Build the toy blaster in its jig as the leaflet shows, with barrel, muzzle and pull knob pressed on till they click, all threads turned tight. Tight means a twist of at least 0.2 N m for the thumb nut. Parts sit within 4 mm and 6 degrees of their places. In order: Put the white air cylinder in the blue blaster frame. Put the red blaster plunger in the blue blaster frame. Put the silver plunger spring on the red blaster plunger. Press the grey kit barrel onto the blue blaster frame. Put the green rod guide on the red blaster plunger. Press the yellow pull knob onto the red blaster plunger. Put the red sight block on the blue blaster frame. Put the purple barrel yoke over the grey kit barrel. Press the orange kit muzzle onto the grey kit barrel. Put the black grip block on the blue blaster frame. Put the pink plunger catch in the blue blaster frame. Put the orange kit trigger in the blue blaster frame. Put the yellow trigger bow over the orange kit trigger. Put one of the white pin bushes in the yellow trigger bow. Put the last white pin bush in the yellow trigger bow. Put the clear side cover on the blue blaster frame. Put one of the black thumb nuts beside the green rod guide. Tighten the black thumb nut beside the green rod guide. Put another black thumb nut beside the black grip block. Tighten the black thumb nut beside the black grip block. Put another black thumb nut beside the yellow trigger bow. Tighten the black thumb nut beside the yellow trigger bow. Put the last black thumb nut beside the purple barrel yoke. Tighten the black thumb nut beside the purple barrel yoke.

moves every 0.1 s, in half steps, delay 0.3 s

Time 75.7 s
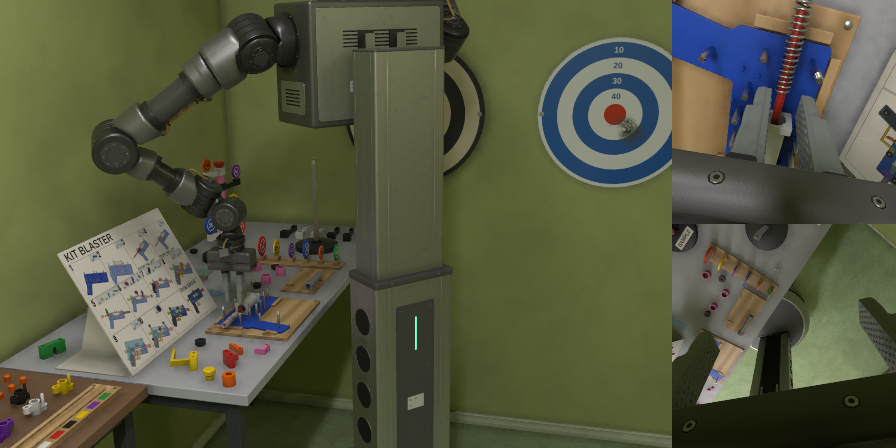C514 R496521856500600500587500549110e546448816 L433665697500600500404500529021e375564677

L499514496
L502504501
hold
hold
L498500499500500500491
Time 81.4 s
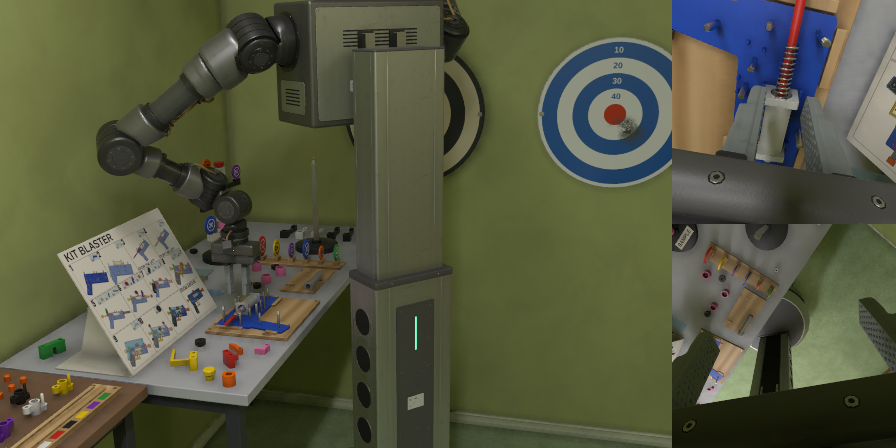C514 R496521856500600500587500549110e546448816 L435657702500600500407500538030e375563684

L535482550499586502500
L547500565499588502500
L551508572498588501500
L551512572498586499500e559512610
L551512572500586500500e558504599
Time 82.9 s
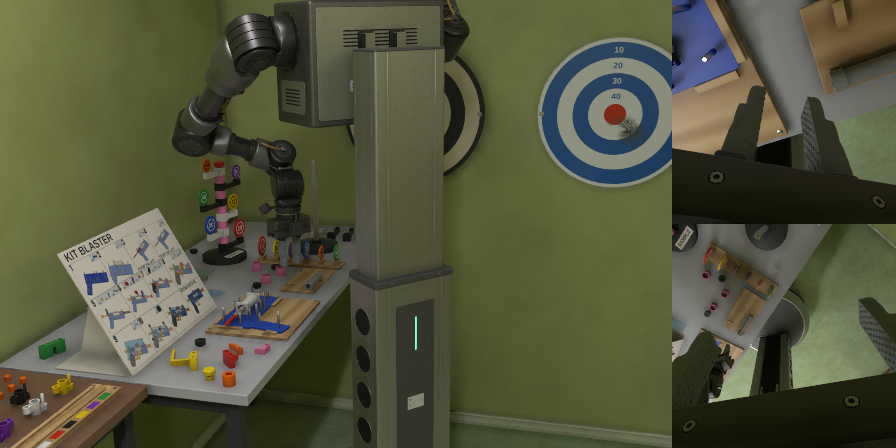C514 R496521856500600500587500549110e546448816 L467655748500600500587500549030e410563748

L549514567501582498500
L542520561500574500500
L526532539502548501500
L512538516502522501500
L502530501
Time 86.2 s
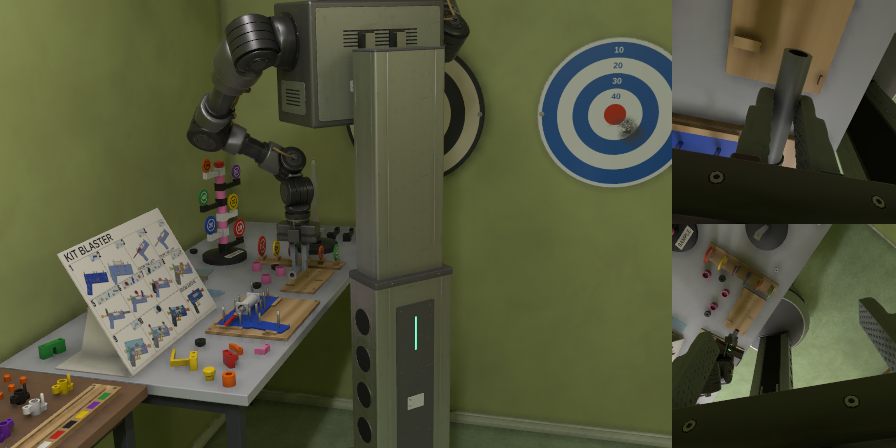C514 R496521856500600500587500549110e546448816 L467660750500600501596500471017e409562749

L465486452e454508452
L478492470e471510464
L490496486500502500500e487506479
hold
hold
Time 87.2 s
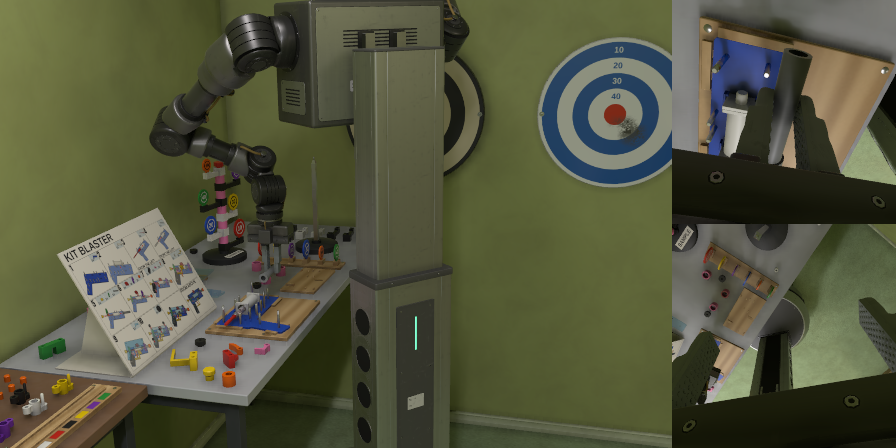C514 R496521856500600500587500549110e546448816 L454656732500600500596500471017e395562737

L476538551
L482544538500500500500
L492548520
L496548507
L499536496
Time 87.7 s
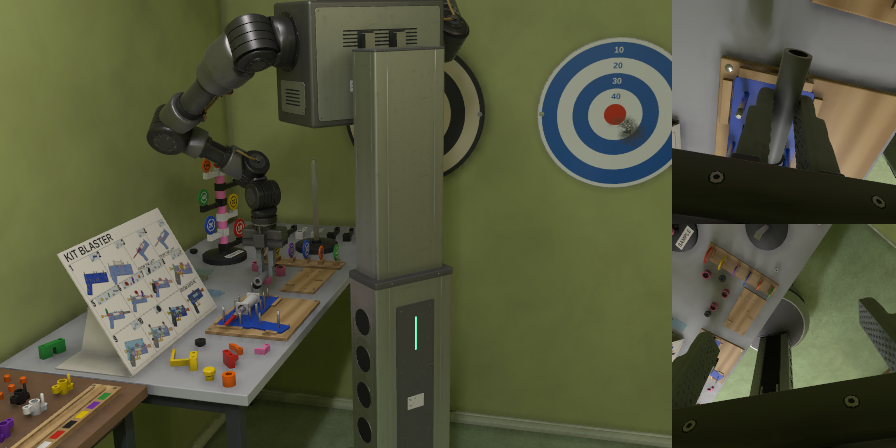C514 R496521856500600500587500549110e546448816 L449662742500600500596500471017e394561736

L498520493
L497508489
L496504486
L496500486
L496500486
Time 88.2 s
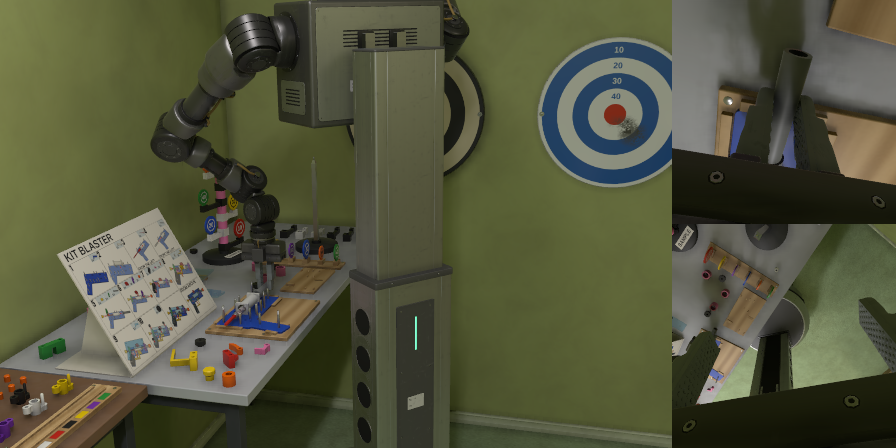C514 R496521856500600500587500549110e546448816 L448672744500600500596500471017e396566733

hold
L498500493
hold
hold
L497500489498500501500
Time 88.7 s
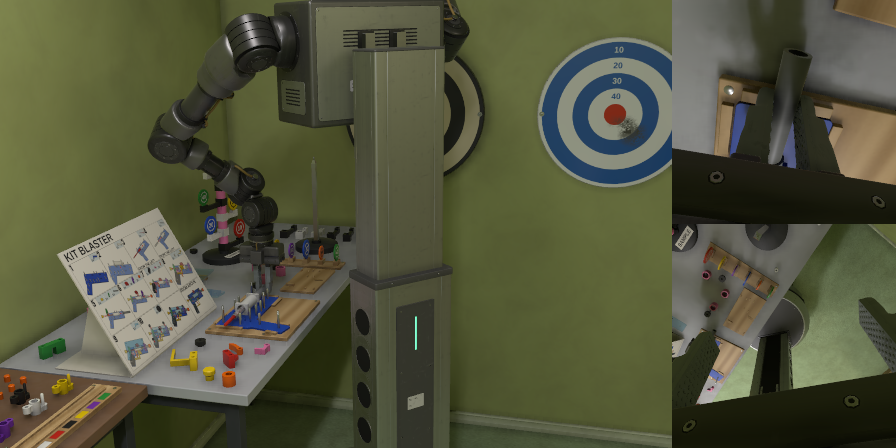C514 R496521856500600500587500549110e546448816 L447672742500600500596500471017e395566732

L495500482496500501500
L494500477493500502500
L493500475
L490500470493500502500
L490502465493500502500
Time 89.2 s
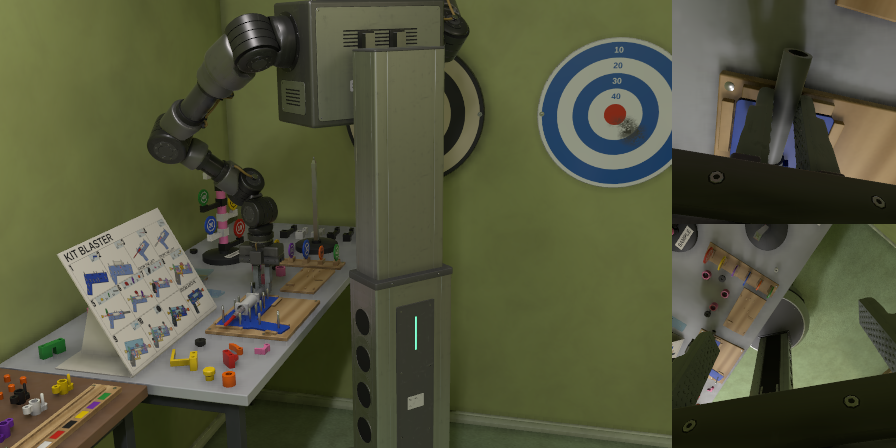C514 R496521856500600500587500549110e546448816 L446672741500600500596500471017e394566732

hold
hold
L495504482494502500500
L499504491498502499500e505498510
L501502498e507498511
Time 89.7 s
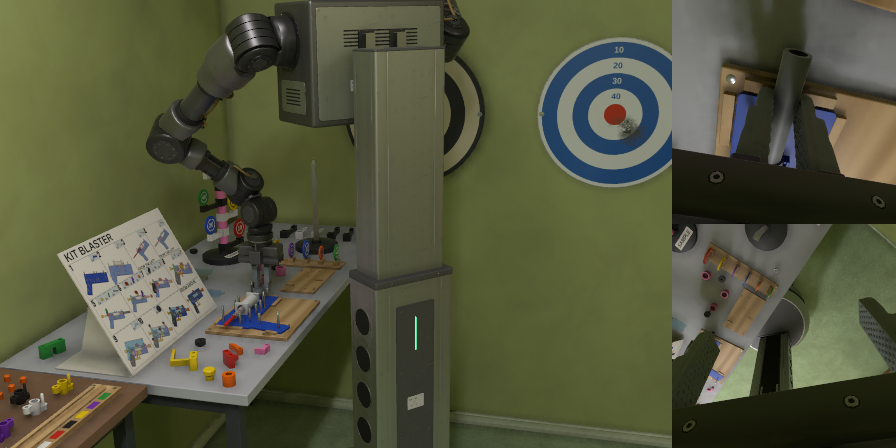C514 R496521857500600500587500549110e546448816 L446672740500600500596500471017e394566731

L503500505500500500500
L504500507
L503500509
R503502503 L503500509
hold
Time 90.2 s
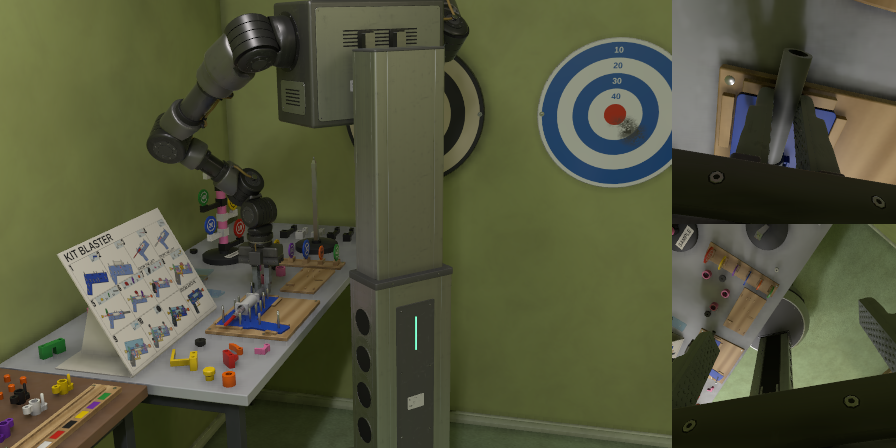C514 R496520856500600500587500549110e546448816 L446672740500600500596500471017e395566732

hold
hold
hold
R499500502 L503498505
hold
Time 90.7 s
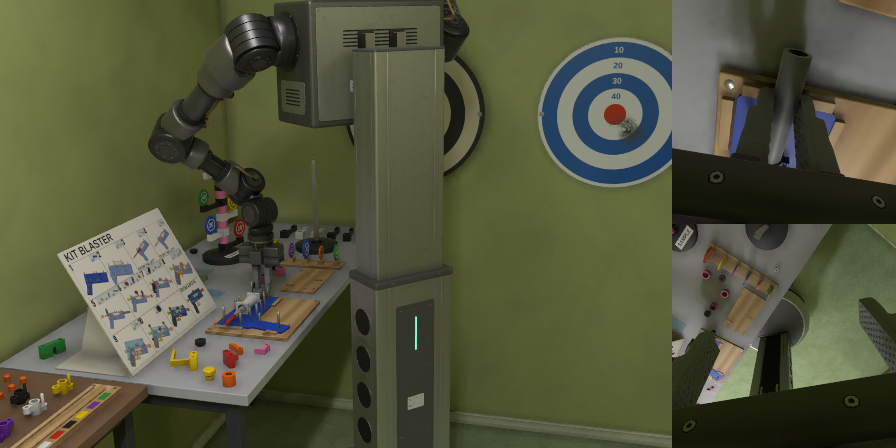C514 R496521856500600500587500549110e546448816 L446672740500600499596500471017e395566733

L501498504
L499498502
L500500500502500501510
L500500500500500500508
L500500500500500500500
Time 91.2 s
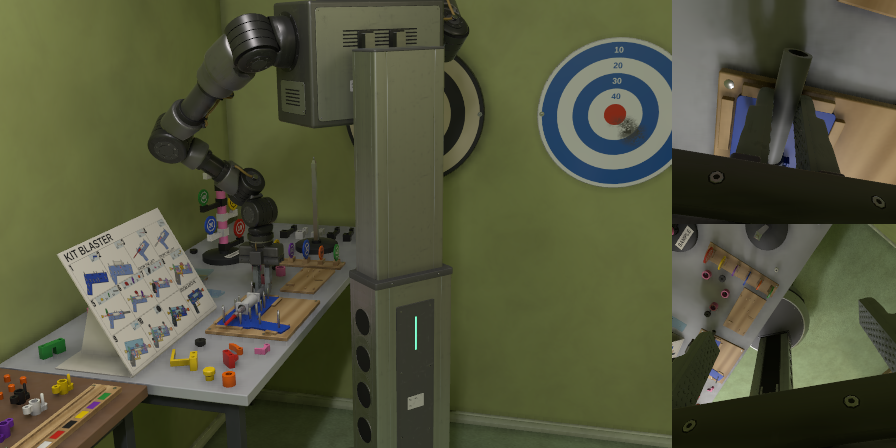C514 R496521856500600500587500549110e546448816 L446672740500600499596500471017e395566732

hold
hold
L501500498
L501488498
L500466500
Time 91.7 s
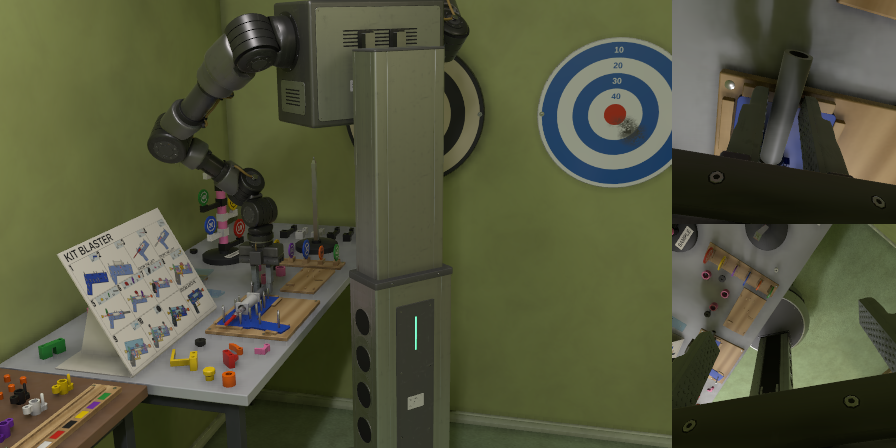C514 R496521856500600500587500549110e546448816 L446672740500600500596500471025e395566732

L499448502
L500442500
L493454502500494500500
L483474507500484500500
L464488516500464500500
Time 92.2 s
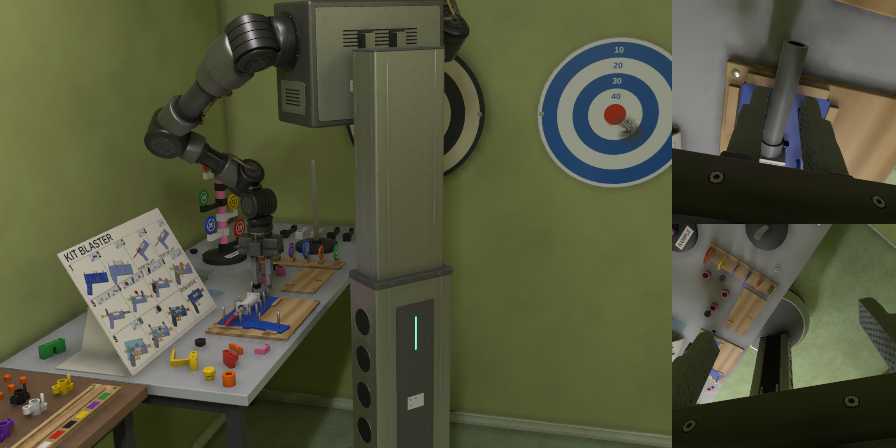C514 R496521856500600500587500549110e546448816 L446663740500600500596500471025e392561734

L439490528500442500500
L420488536500426500500
L410486542500418500500e456468466
L410486542500414500500e461468469
L410484542500412500500
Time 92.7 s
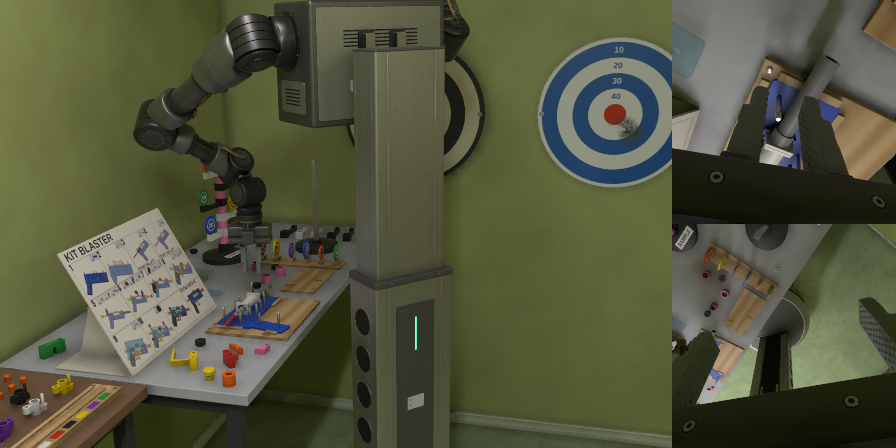C514 R496521856500600500587500549110e546448816 L435658745500600500600500509025e384556728

L411484540500414500500
L411486540499416502500
L408486541499414502500
L408486541500412500500
L409486539500414500500
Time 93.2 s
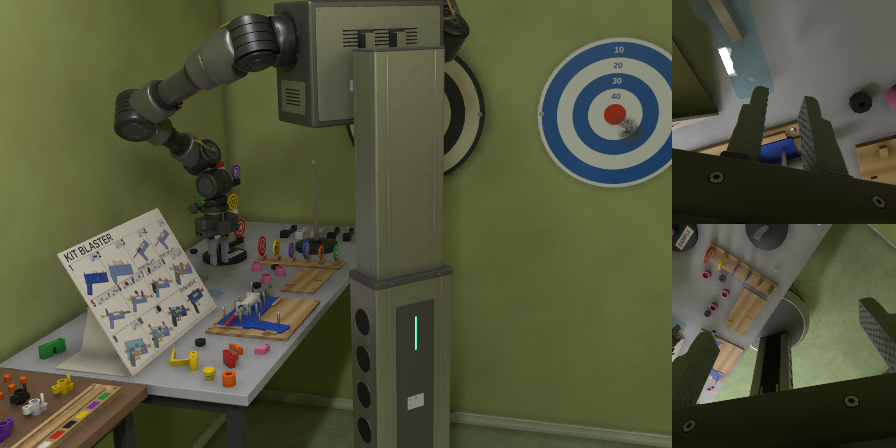C514 R496521856500600500587500549110e546448816 L412654756500600500566500575025e376550721

L403488535500412500500
L404496513499422502500
L403508477499436502500
L402516445501454502500e475492444
L403518427502476501500
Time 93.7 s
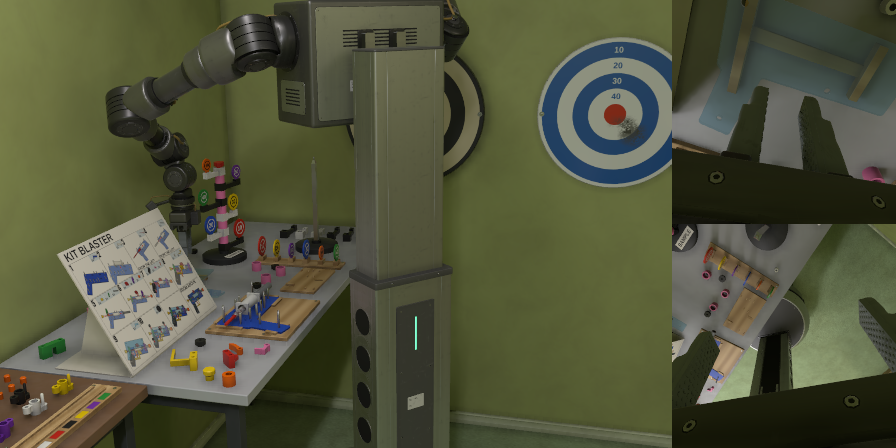C514 R496521856500600500587500549110e546448816 L390652764501600499502501600025e373548718

L407516409500488500500
L420512400500490500500
L436508395502486501500
L450506384500478500500
L456504376500472500500
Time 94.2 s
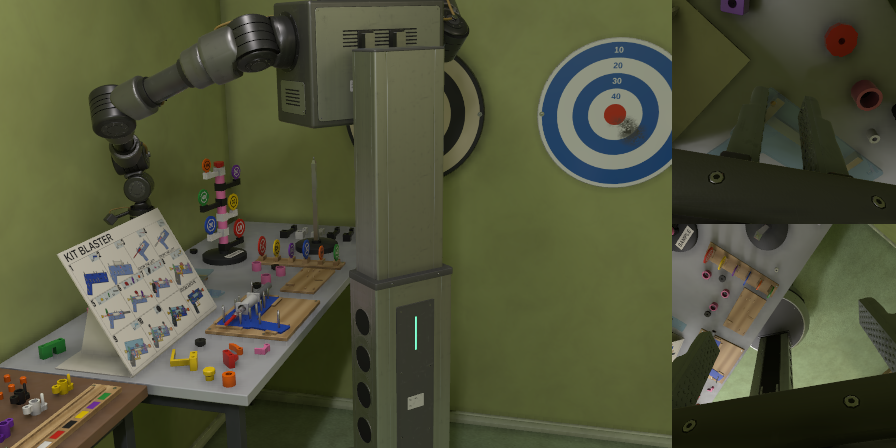C514 R496521856500600500587500549110e546448816 L364656745500600499471501596025e367545700

L461504375500470500500
L461504375500472500500
L459504375500472500500
L459504375500470500500
L460504377500470500500
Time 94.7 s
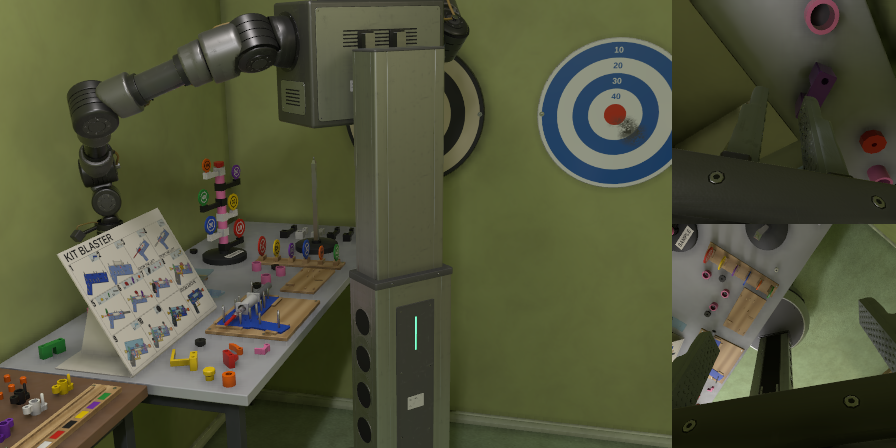C514 R496521856500600500587500549110e546448816 L352657714500600500451501587025e364541676

L460504377499472502500
L459504375499472502500
L460506377500472500500
L462510384500472500500
L472520414500480500500
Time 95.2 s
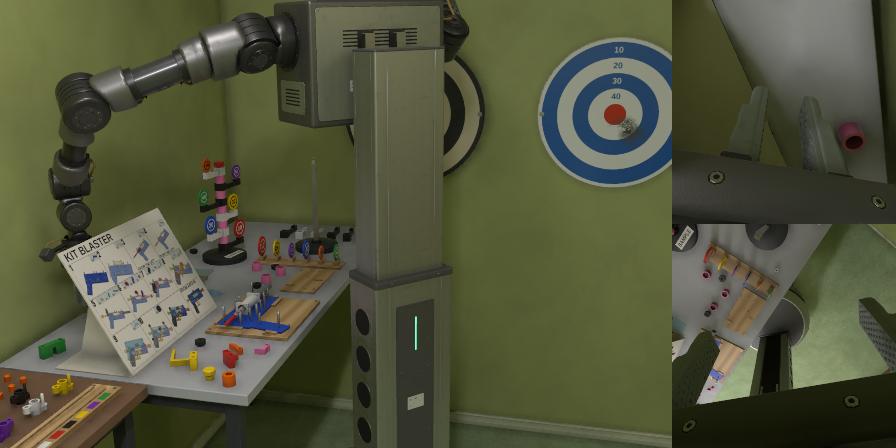C514 R496521856500600500587500549110e546448816 L342658682500600499430500571025e365536658

L484534451500490500500e508526509
L496536486500496500500
L500520500
hold
hold
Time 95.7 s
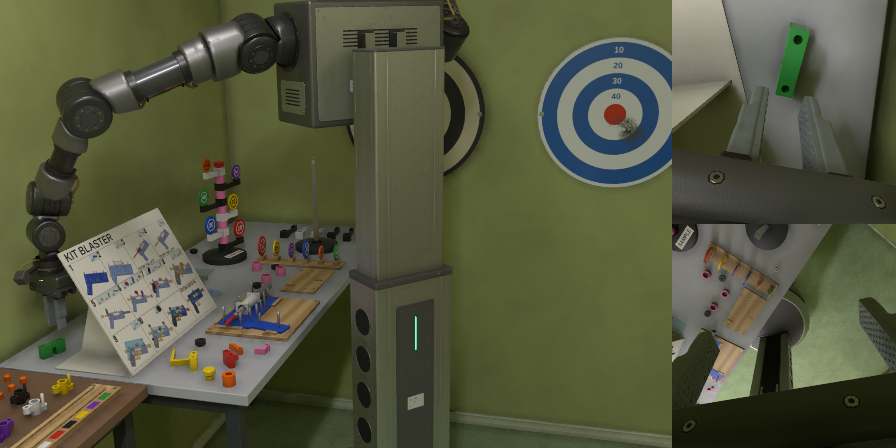C514 R496520856500600500587500549110e546448816 L336664664501600500420501560025e367538655

hold
L499512502
L499524504502502501500
L501534504
L500536500
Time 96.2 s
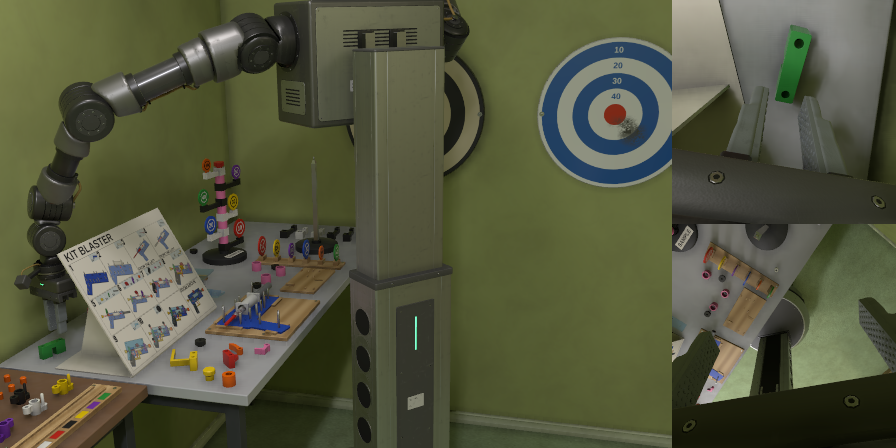C514 R496521856500600500587500549110e546448816 L336665664500600500420500560025e367541657

L502532501
L500522500
L500510500
hold
hold
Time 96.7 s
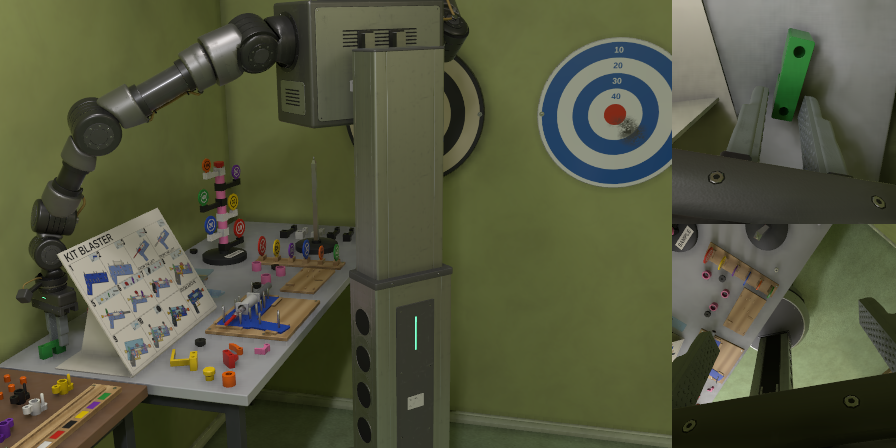C514 R496521856500600500587500549110e546448816 L336673664500600500420500561025e370549660

L502500501500500500484
hold
L500500500
hold
hold
hold
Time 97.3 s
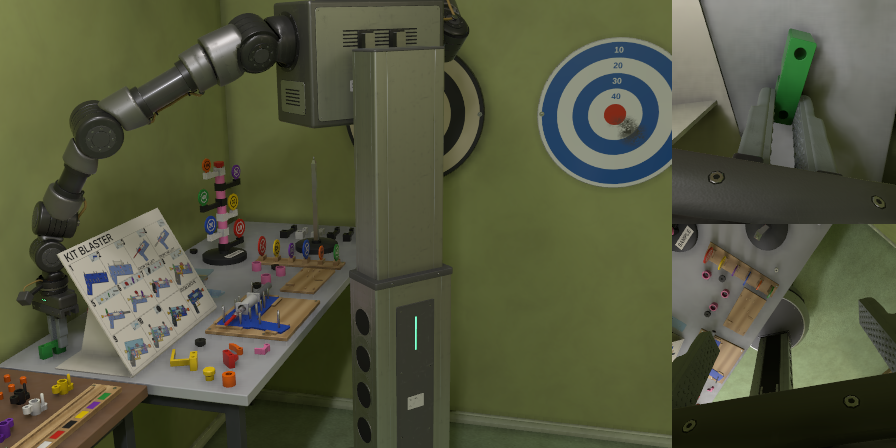C514 R496521856500600500587500549110e546448816 L336674664500600500420500560015e370550661

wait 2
L503468505
L505440516500502500500
L515436553500510500500
L532456593500520500500
L540470621500526500500
L541474625498526499500
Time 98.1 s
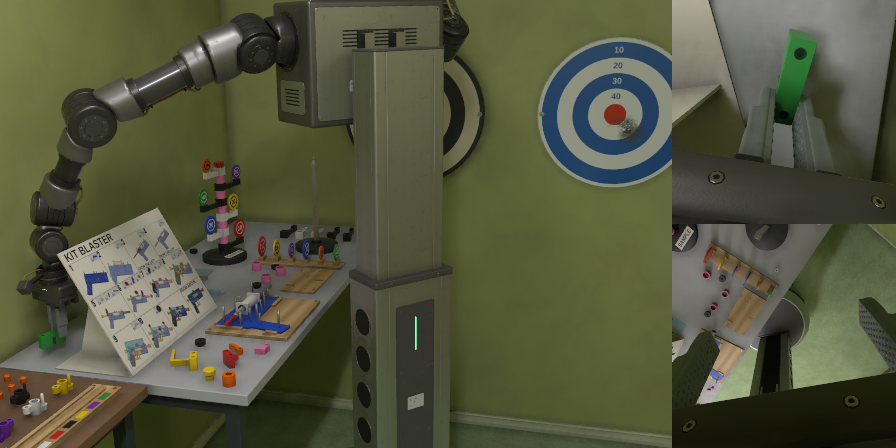C514 R496521856500600500587500549110e546448816 L337666669500600500422499563015e367541658

L541476625498526499500
L541476625500526500500
L542478624501526498500e491504564
L542476624500526500500e492506573
L541476627500526500500e496508580
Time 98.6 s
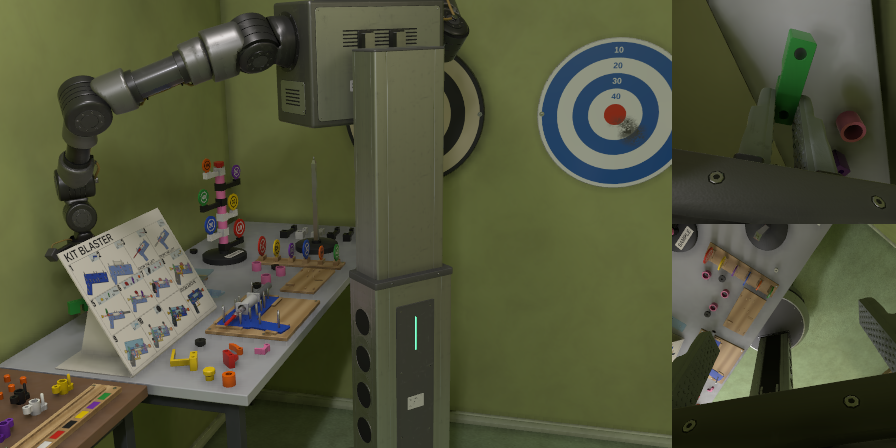C514 R496521856500600500587500549110e546448816 L347659700499600500439500579015e364539667

L541478625500526500500
L541480625500526500500
L543484626500524500500
L548490617500522500500
L559496610500524500500
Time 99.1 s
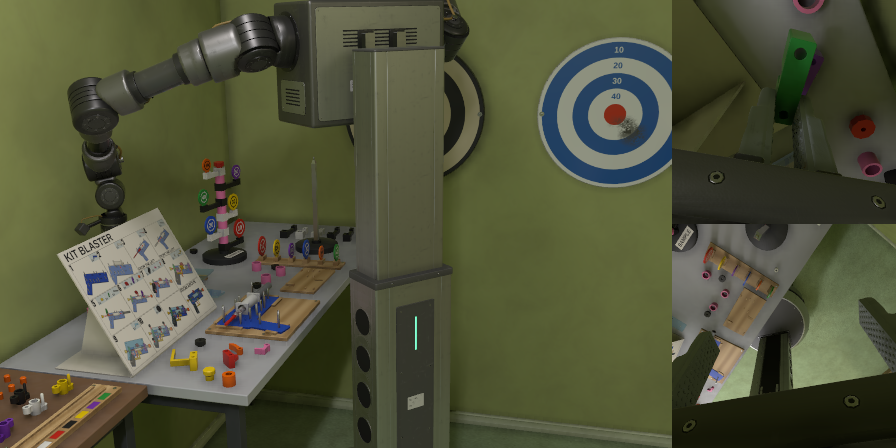C514 R496521856500600500587500549110e546448816 L358653732500600500459500591015e364541687

L583498592500530500500
L606500570500534500500e525512570
L620500539500536500500e520510550
L627500516500538500500
L631500494500538500500
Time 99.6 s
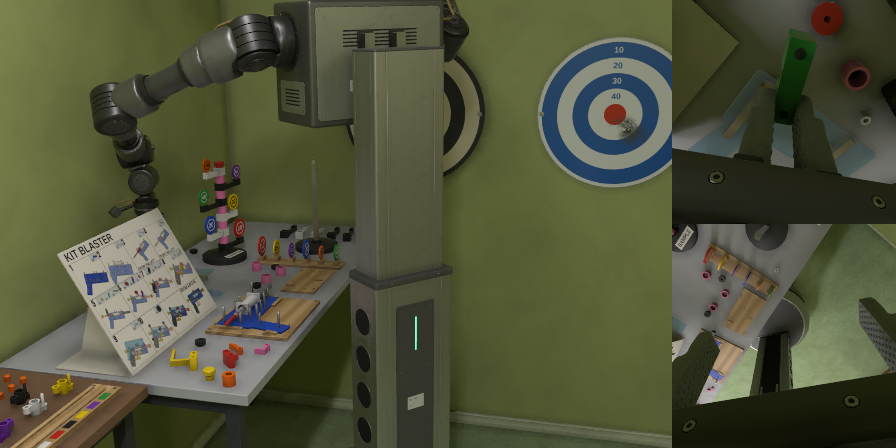C514 R496521856500600500587500549110e546448816 L376652758500600500482500598015e369545709

L629500483500538500500
L623500468501536498500
L612500455499534498500
L598502434498530499500e513522504
L586500416500528500500e510522495
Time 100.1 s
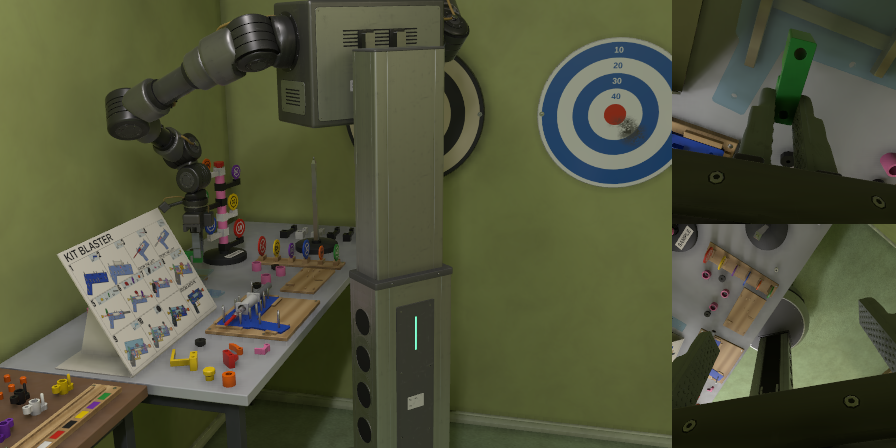C514 R496521856500600500587500549110e546448816 L408652757499600500515500599015e374550717

L573500399500526500500
L564500388498522499500
L551502380498514499500
L540504374500508500500
L528504373500498500500
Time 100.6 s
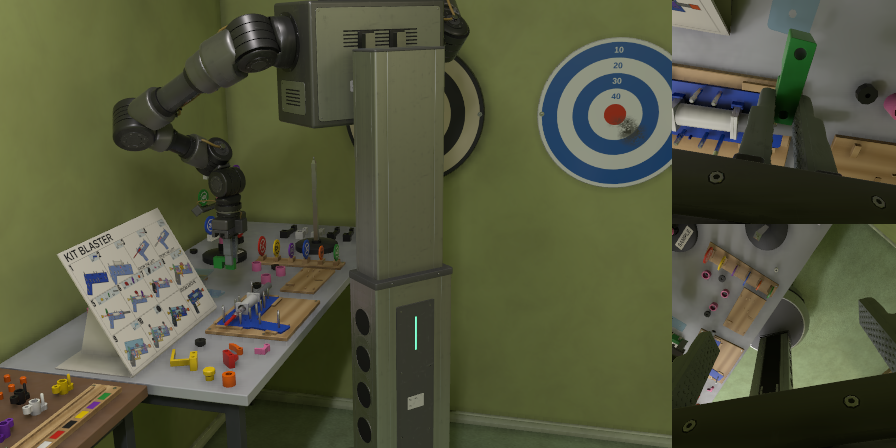C514 R496521856500600500587500549110e546448816 L429652735499600500538500592015e377557714

L516504373500490500500e485514399
L507508368501484498500e480498368
L502510377501482498500e482488348
L498524411500486500500
L497534455500492500500
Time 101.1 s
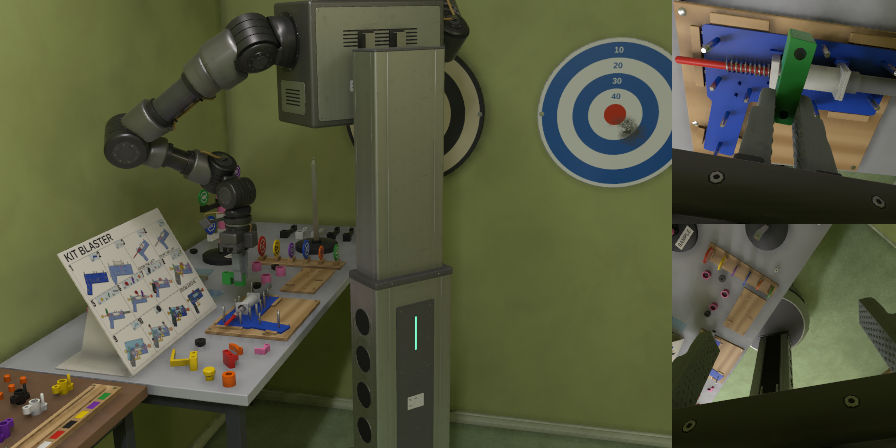C514 R496521856500600500587500549110e546448816 L436653703500600500536500593015e375562691

L498528487
hold
hold
hold
L501504498502498501500
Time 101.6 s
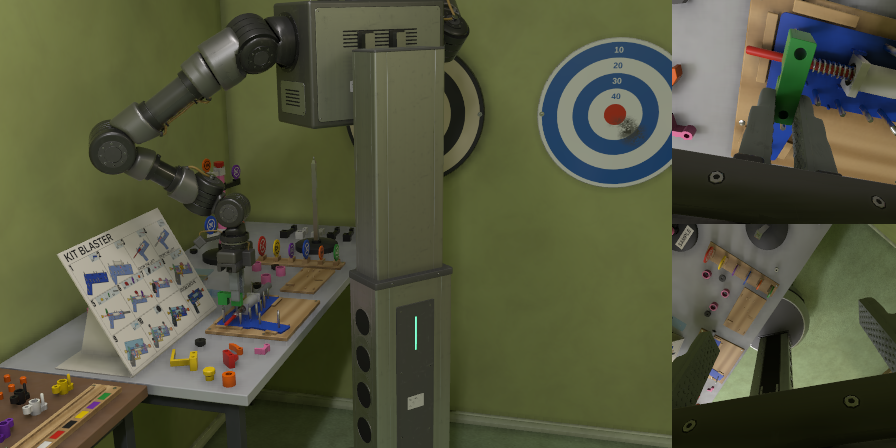C514 R496520856500600500587500549110e546448816 L436658690500600500529500596015e374562673

L501510496
L502514499502500499500
L502514501
hold
hold
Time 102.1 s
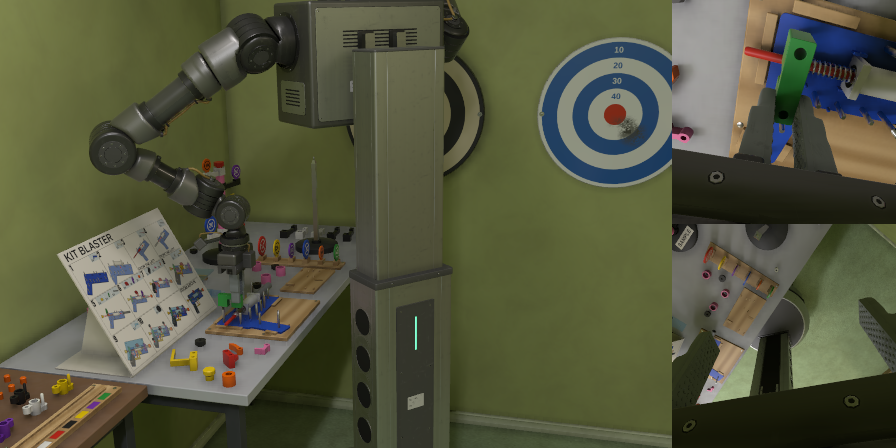C514 R496520856500600500587500549110e546448816 L436660690500600501529499596015e375562672

L502500501
hold
hold
L500506500
L500514500
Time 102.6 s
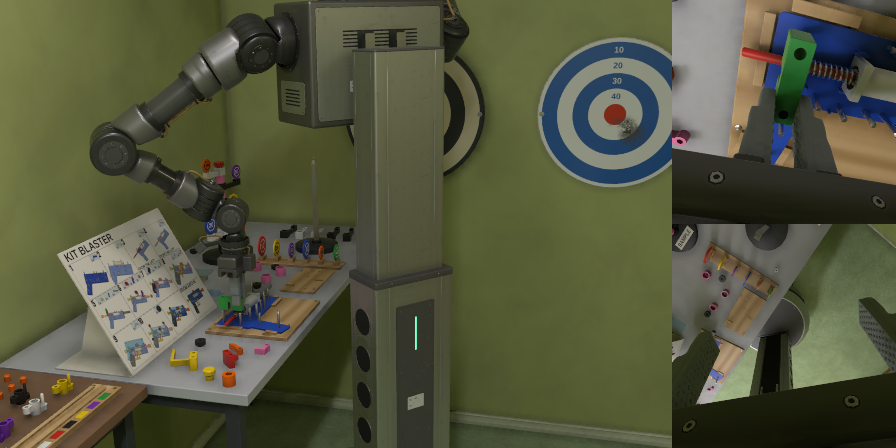C514 R496521856500600500587500549110e546448816 L436661690500600501529499596015e375563672

L500520500
L500526500
L500530500
L500530500
L500526500
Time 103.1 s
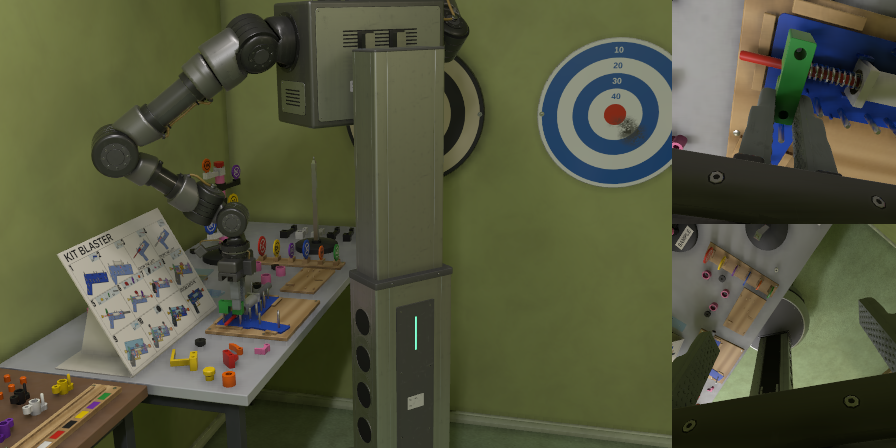C514 R496521856500600500587500549110e546448816 L436665690500600501529499596015e376564672

L500518500
L502510501
hold
hold
L500502500
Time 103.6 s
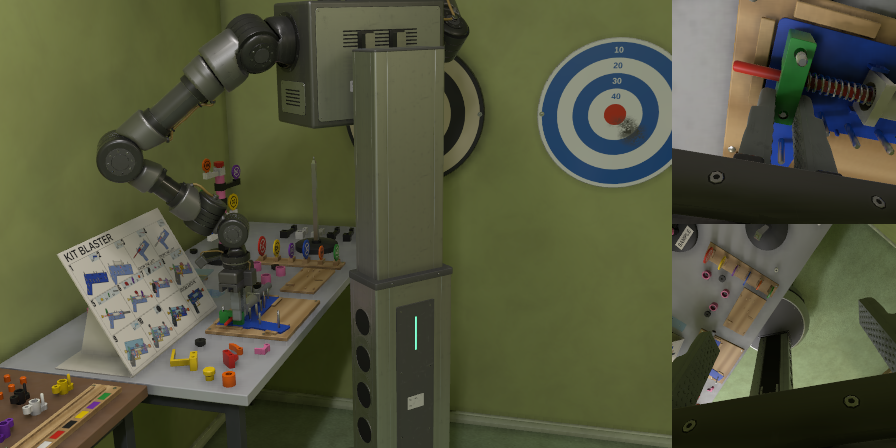C514 R496521856500600500587500549110e546448816 L436670690500600501529499596015e378567672

L500500500500500500510
L500500500500500500505
hold
hold
L500496500
L500478500
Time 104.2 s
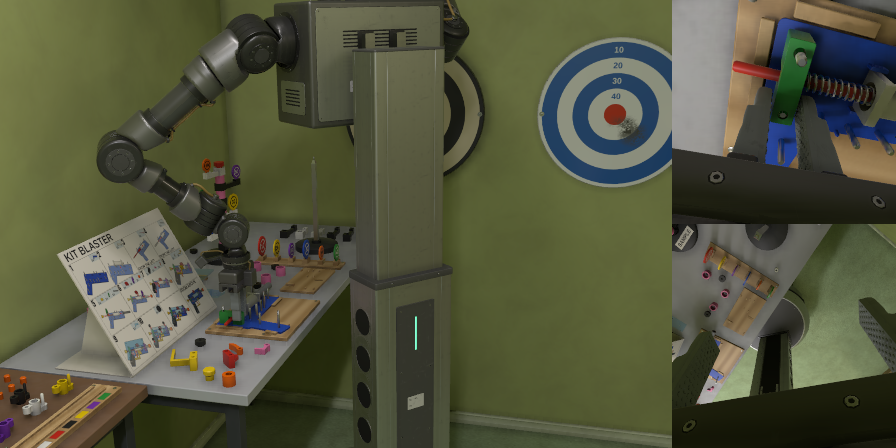C514 R496521856500600500587500549110e546448816 L436671690500600501529499596020e378567673

L500460500
L500452500
L499452504500498500500e484478504
L504454520500496500500e487486528
L507456538500496500500
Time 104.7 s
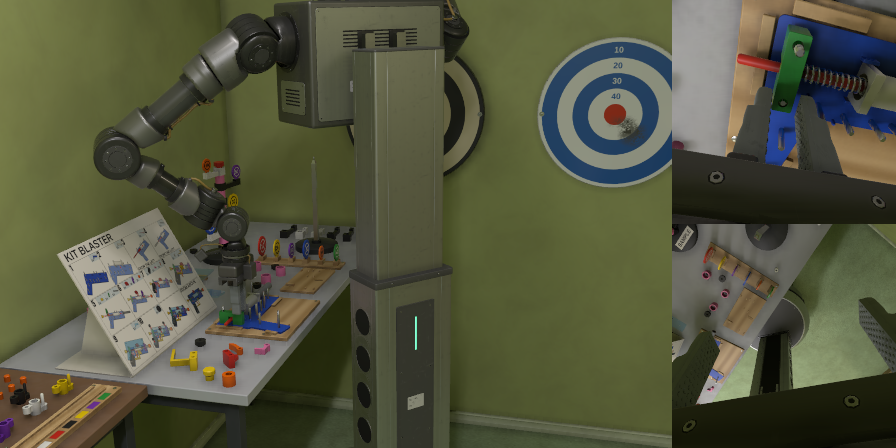C514 R496521856500600500587500549110e546448816 L436665690500600501529499596020e377565672

L508458550499494502500
L506460550498494501500
L501476532
L498492512
L501500498
